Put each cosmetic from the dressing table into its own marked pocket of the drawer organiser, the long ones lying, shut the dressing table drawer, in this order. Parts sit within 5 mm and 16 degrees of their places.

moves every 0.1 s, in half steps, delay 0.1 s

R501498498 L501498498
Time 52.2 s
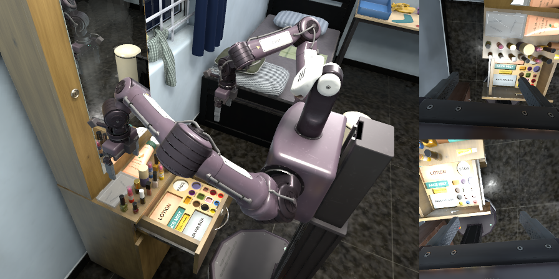C543 R532687494500600500546500589110e603607518 L447686415500600500546500589110e497608358

R501496498 L501496498
R503490500e496490499 L503490500e498492506
R503480500e496480499 L503480500e496482505
R502472497e494472501 L502470497e496474505
R502464497e494464501 L502464497e498466506
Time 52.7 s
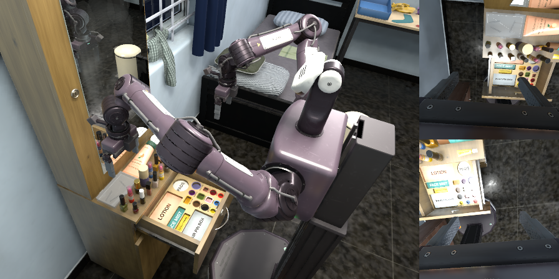C543 R532684494500600500546500589110e603605518 L447682416500600500546500589110e497605358

R501454498e496458499 L501456498e499460507
R501448498e497456498 L503448500e501458508
R503450500e497456498 L503450500e501460508
R503456500e496458499 L501456498e498462506
R501458498e494458498 L502458497e498462506
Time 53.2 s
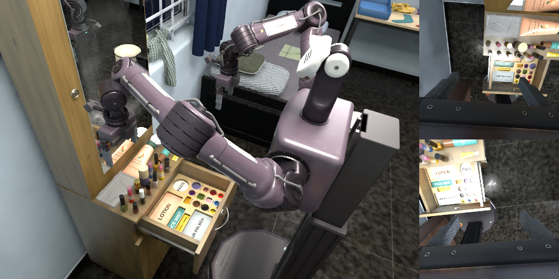C543 R532672494500600500546500589110e604593517 L447671416500600500546500589110e497594359

R501460498e493460499 L502460497e498462506
R501460498e494460501 L501460498e498462506
R501458498e496458499 L501458498e498460506
R501456498e496458499 L503456500e499460507
R502458497e496460499 L504460498e498462506
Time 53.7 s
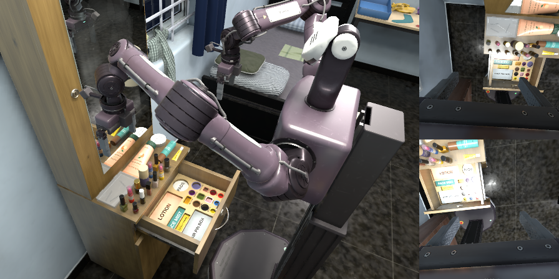C543 R532659494500600500546500589110e604582517 L447658415500600500546500589110e497582359

R504462498e494460501 L502462497e498464506
R501460498e494460501 L501460498e498462506
R501458498e494458498 L501458498e498462506
R501460498e496460499 L503460500e498464506
R503460500e494462501 L504460498e498464506
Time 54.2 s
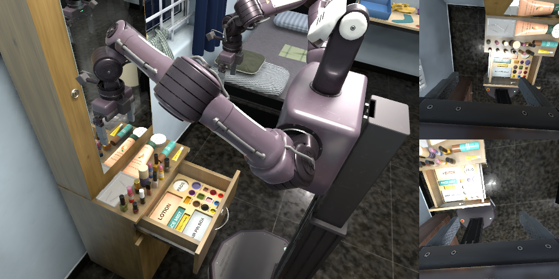C543 R532648494500600500546500589110e604571517 L447647415500600500546500589110e497571359

R503460500e494460501 L502460497e498462506
R502460497e493458499 L501458498e498462506
R502458497e494458498 L501458498e497462508
R501458498e494458498 L502460497e498462506
R501458498e496460499 L504460498e499462507
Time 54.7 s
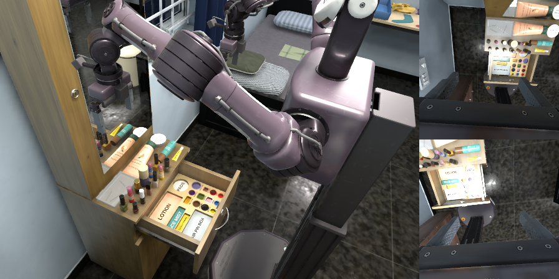C543 R532637494500600500546500589110e604559517 L447636415500600500546500589110e497560359

R503460500e494462501 L503460500e498464509
R503462500e494462501 L503460500e497464508
R502466497e493460499 L501464498e496464505
R502472497e492462501 L502472497e495468503
R501482498e493476502 L502482497e495480503
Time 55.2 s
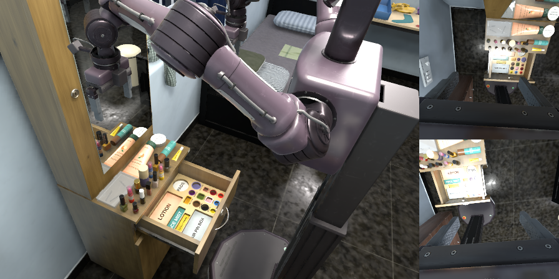C543 R532627494500600500546500589110e604548517 L447625416500600500546500589110e497549358

R501492498 Le497492508
hold
hold
hold
R504496498
hold
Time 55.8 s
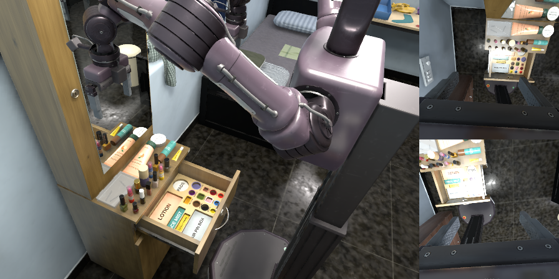C543 R532625494500600500546500589110e603545518 L447624416500600500546500589110e497546358

hold
L503504500500504500500
L503512505500508500500
L505520509499510502500
L507526511499514502500e486520512
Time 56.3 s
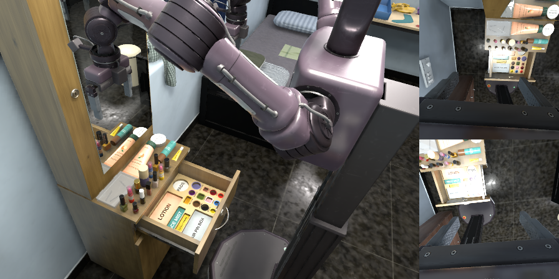C543 R532625494500600500546500589110e603545518 L447625416500600500548500588110e496546359

L509534515500518500500e482526513
L509542517498522499500e479528517
L512548520500526500500e478530518
L516554525500528500500e478534515
L519560528500532500500e477540520
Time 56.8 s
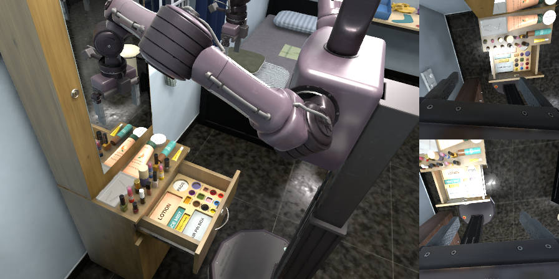C543 R532625494500600500546500589110e603545518 L448635420500600499562501578110e492552361

L524564531502536501500e475544518
L528568535504538501500e475550516
L533572539504540501500e475558516
L537574540507540501500e476560517
L543576542509542502500e479562514
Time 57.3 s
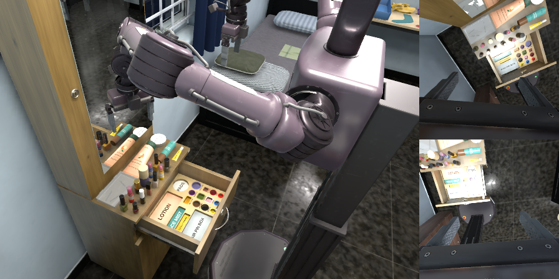C543 R532625494500600500546500589110e604545518 L455655431499600501587500550110e485565364

L548576546510542503500e480570515
L554574548512542502500e483574512
L558572546514542501500e487578510
L561568549518542504500e490580503
L564564548519540505500e496586505
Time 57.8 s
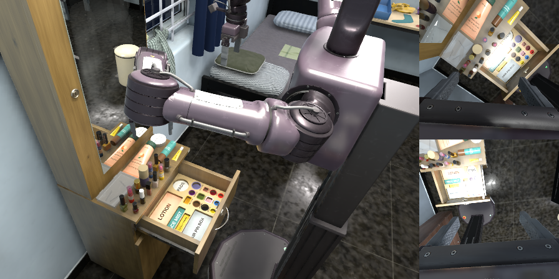C543 R532625494500600500546500589110e604545518 L468677445500599511599499511110e480584367

L565558547518536507500e500586503
L566552542519534508500e506588499
L564546541521530509500e511588493
L560540537520526511500e517590491
L553536532518524512500e523588487
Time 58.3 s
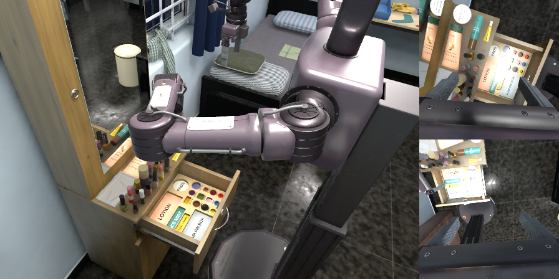C543 R532625494500600500546500589110e604545518 L484692457500596526598506479110e481608366

L550532524518520512500e529588482
L542526518516514512500e536586477
L536522513513510516500e540582478
L531520509510508516500e546578478
L531514506510504513500e553576475
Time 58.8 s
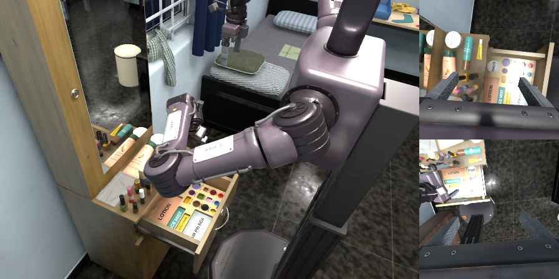C543 R532625494500600500546500589110e603545518 L498701465494590543590524463110e490632361

L528508507510500513500e556570475
L526504506510496510500e560564476
L523498506509492507500e566560478
L520494501508488506500e570556479
L515494494505484504500e572550480
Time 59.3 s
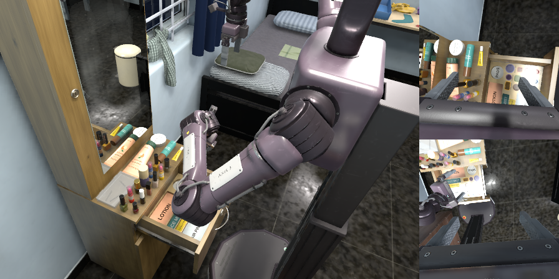C543 R532625494500600500546500589110e603545518 L505704467485586549587535465110e506651355

L510496485502480501500e573544482
L507500475498478499500e575538480
L503508461494478495500e575532480
L500512452489478494500e575526480
L502516443488478493500e573520479
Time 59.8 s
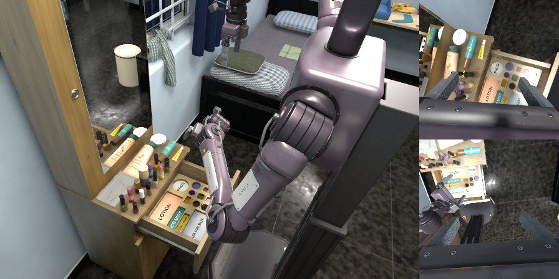C543 R533625494500600500546500589110e603545518 L508704462475586545592535483110e527663349

L507520437485480490500e569516481
L509524431483482489500e566510481
L513526426482482488500e563506481
L516524426483482486500e559502483
L520524427483484486500e555498485
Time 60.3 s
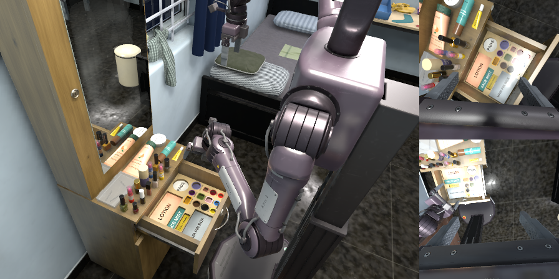C543 R532625494500600500546500589110e603545518 L510710444478594527597524496110e547667343

L523522429483488486500
L524520435484488485500
L523518439486490486500
L525516443486492486500e534494489
L524512450487492487500e526494490
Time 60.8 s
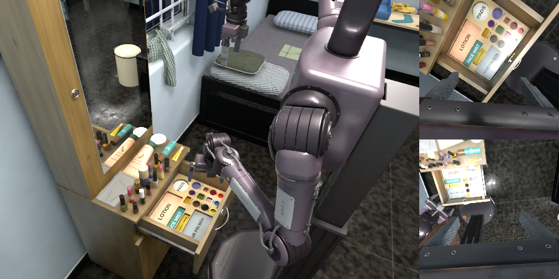C543 R532625494500600500546500589110e603545518 L516716425490599510599510506110e562666339

L522508456490494490500
L517506465493494492500
L514506473494496495500
L509502482495498496500
L506500489
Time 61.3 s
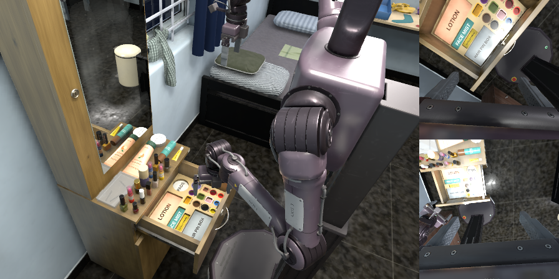C543 R533625494500600500546500589110e603545518 L521719415499600501599501511110e569664336

hold
hold
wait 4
L501498496
hold
hold
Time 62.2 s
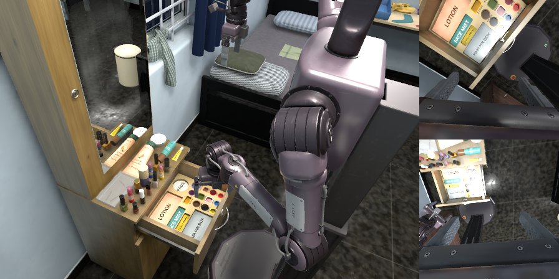C543 R532625494500600500546500589110e603545518 L522719413500600500599500512110e570664336

L501500498
B502497500
B509489501
B517478502
L499500507498500499500 B525468502
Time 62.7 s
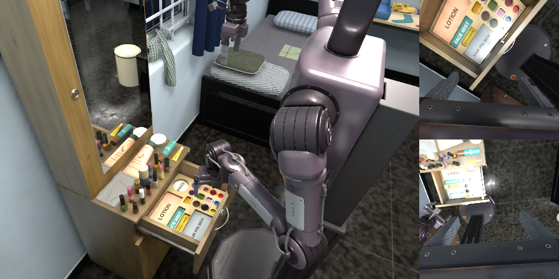C543 R532624496500600501546499589110e602545520 L521719416500600501599500512110e569663338

B531460503
B534455503
B536452504
B535454504
B532458503
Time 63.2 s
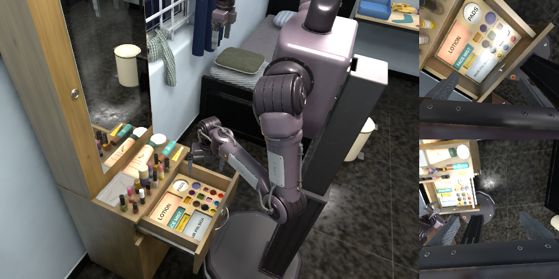C543 R525625524500600500545500589110e596545548 L516719443500600500599500513110e565664366

B527464502
B522472502
B514482502
B506492501
hold
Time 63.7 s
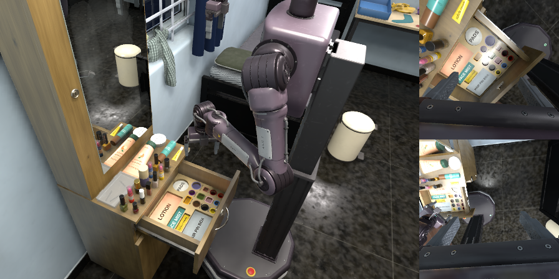C543 R520625546500600499544500590110e590545570 L512719465500600499599500514110e562663388

hold
hold
hold
hold
hold
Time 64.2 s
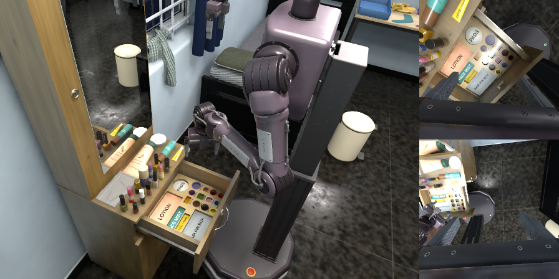C543 R520625545500600500544500590110e590545571 L512719464500600500599500514110e561664389

hold
hold
hold
L501500498500500500460
L500500500500500500460
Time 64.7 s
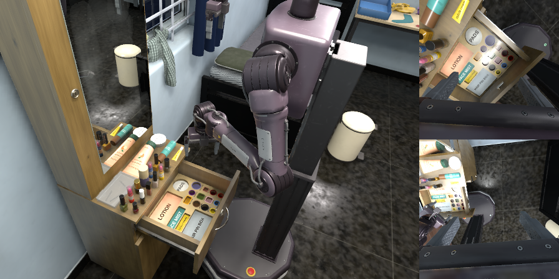C543 R520625545500600500544500590110e590545571 L512719464500600500599500514110e561664389

L500498500500500500460
hold
L501500498500500500460
L502500497500500500460
L502498497500500500460
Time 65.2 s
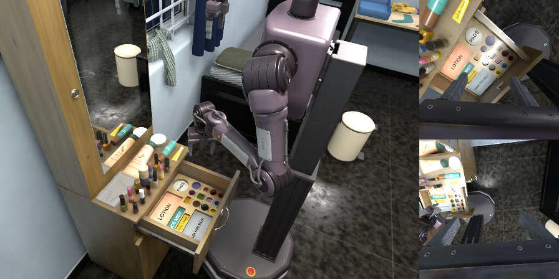C543 R520625546500600500544500590110e590545571 L511719465500600500599500514077e561664389

L501498498500500500462
hold
hold
L500502500
L492510517502504501500
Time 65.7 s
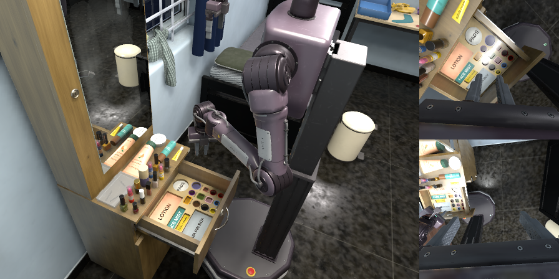C543 R520625546500600500544500590110e590545571 L512719465500600499599500514025e561664389

L480520538502508501500
L470530558500518500500
L462538570500528500500
L461544574500536500500
L463546573502540501500
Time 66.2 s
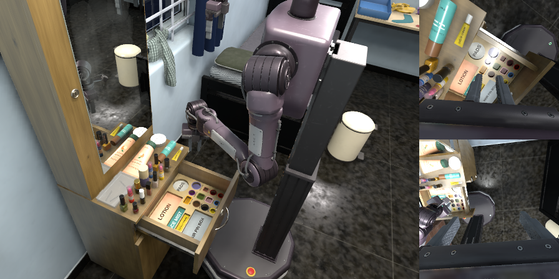C543 R520625546500600500544500590110e590545571 L504727479500600499600500497025e553668401

L462548570502540501500
L465550567502540501500
L467550563503534500500
L470546558501526498500
L475540544500518500500
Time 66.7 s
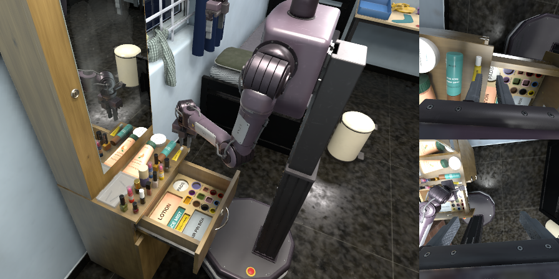C543 R520625546500600500544500590110e591545571 L494742498500600500592500462025e538669419

L484530526502508501500
L494516511
L499504502502500501500
hold
hold
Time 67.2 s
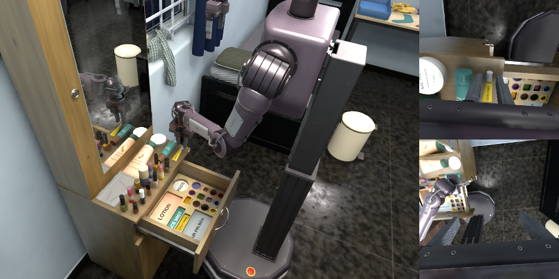C543 R520625546500600500544500590110e591545571 L490747504500600500590500456025e531666428

L501512498
L501524498
L501524498
L502520497
L501512496
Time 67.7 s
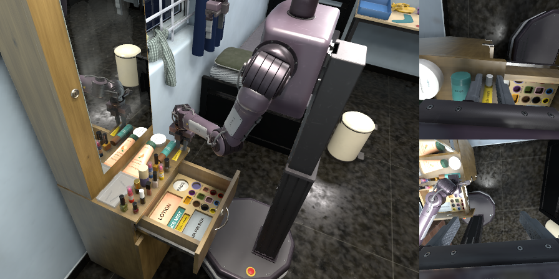C543 R520625546500600500544500590110e591545571 L490752504500600500590500456025e530666429

hold
hold
hold
L501498498500500500484
hold
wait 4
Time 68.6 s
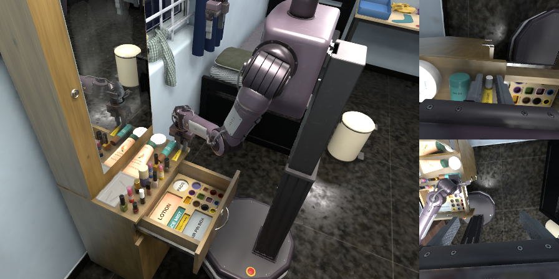C543 R520625546500600500544500590110e591545571 L490753504500600500590500456024e530666429

hold
hold
L503494490501500498497
L507484475501500498497
L513482449502500501497
L521488419503500500497
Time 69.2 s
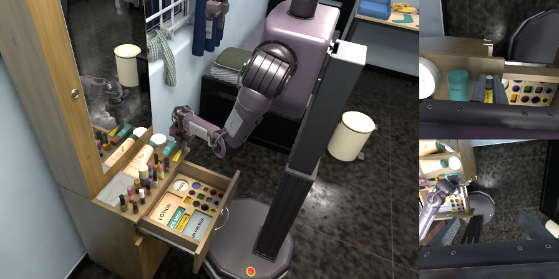C543 R520625546500600500544500590110e591545571 L491752502501600500590500456012e532667426

L524504399504500498504
L522522395505500497500
L518540397507500495500
L515554404508500496500
L509560408508500496500e528494456
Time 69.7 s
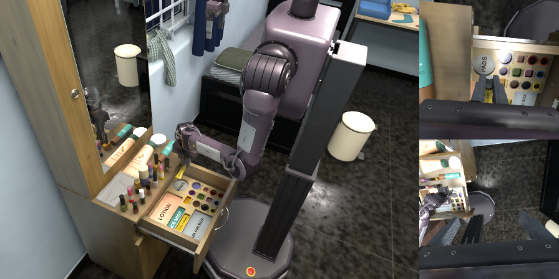C543 R520625545500600500544500590110e591545571 L497755476503600505590500456012e544669405

L507558408508500496500
L508556407508500496500
L505554404507500498500
L504552408507500498500
L503548413505500497500
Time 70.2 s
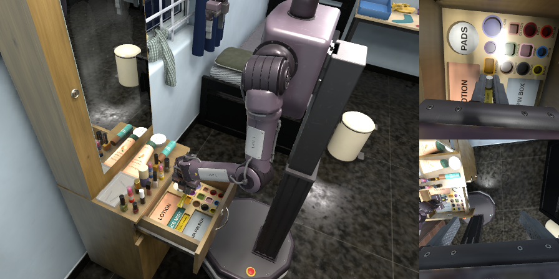C543 R520625546500600500544500590110e590545571 L499770453506599512590500456012e549667393

L503542428504500498500
L502534456
L501522476
L500508490
hold
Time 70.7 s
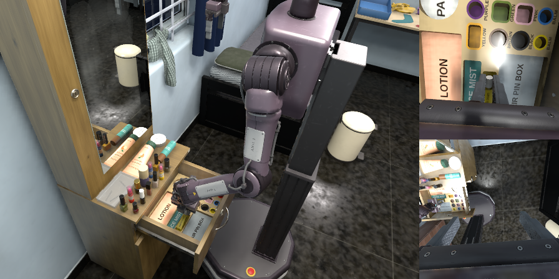C543 R520625545500600500544500590110e590545571 L499782434507598516590500456012e546666389

hold
hold
hold
L502498501
hold
L502500501
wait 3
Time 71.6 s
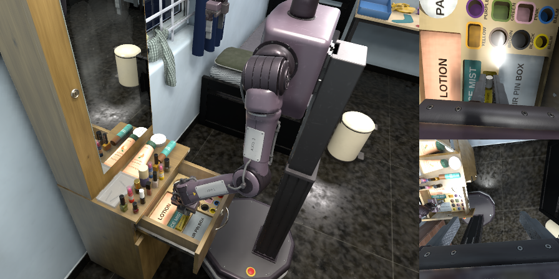C543 R520625545500600500544500590110e590545571 L499783434507599515590500456012e546666390

L503498500
L503500500
L503504500
L501506498
L501508498
L501510498
L500510500
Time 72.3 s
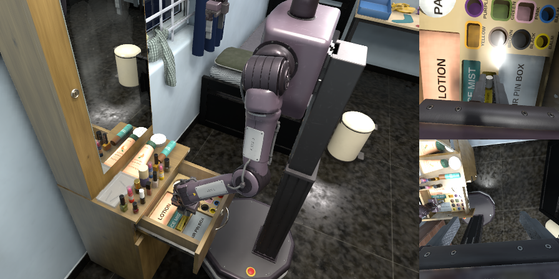C543 R520625545500600500544500590110e590545571 L499784434507599516590500456012e546666390

L500510500500500500500
L501510498
L501508498
hold
hold
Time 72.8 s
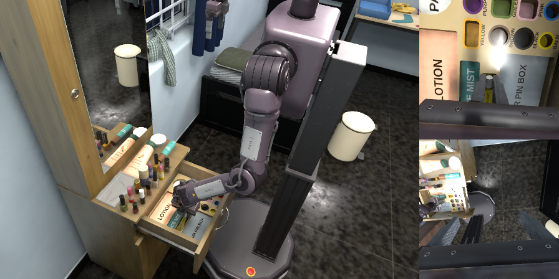C543 R520625545500600500544500590110e590545571 L499787434508599515590500456012e544666392

L502500501500500500540
L500500500500500500540
L501500498500500500540
L501500498500500500540
L501500498500500500540
